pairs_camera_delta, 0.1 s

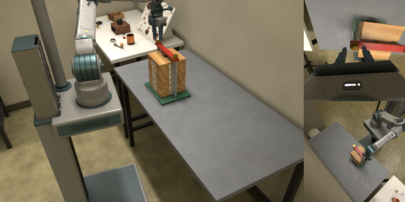R 33 -368 1579, 4 81 59, 57 46 -68, 48. Base. Camera 950, -5 -81 -59

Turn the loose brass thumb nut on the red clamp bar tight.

position x=-11 y=-25 z=-23 rotation rx=+0.0 ry=-0.1 rz=+0.0 | base forward=+0 left=+0 turn_left=+0.0
